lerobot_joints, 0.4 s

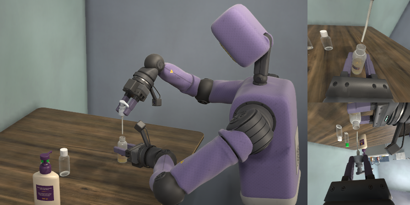R joints 78 30 -45 94 -98 77 167, 468 -17 206, 31 67 -67, -91 42 0, 22. L joints 59 30 -85 106 145 54 93, 471 -12 81, 92 -37 -9, -37 -93 0, 29. Torso joints 245. Camera -72 1326 781, 29 -89 -35, -95 -32 2
{"right_j1.pos": 77.6, "right_j2.pos": 30.0, "right_j3.pos": -44.6, "right_j4.pos": 93.5, "right_j5.pos": -98.3, "right_j6.pos": 76.9, "right_j7.pos": 167.0, "right_grip.pos": 32, "left_j1.pos": 59.3, "left_j2.pos": 30.5, "left_j3.pos": -85.3, "left_j4.pos": 106.1, "left_j5.pos": 145.1, "left_j6.pos": 53.8, "left_j7.pos": 93.3, "left_grip.pos": 42, "t1.pos": 244.9}

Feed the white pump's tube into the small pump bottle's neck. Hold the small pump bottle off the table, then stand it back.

{"right_j1.pos": 72.1, "right_j2.pos": 31.0, "right_j3.pos": -46.0, "right_j4.pos": 95.4, "right_j5.pos": -101.2, "right_j6.pos": 72.6, "right_j7.pos": 165.2, "right_grip.pos": 25, "left_j1.pos": 59.3, "left_j2.pos": 30.5, "left_j3.pos": -85.3, "left_j4.pos": 106.1, "left_j5.pos": 145.1, "left_j6.pos": 53.8, "left_j7.pos": 93.3, "left_grip.pos": 35, "t1.pos": 244.8}
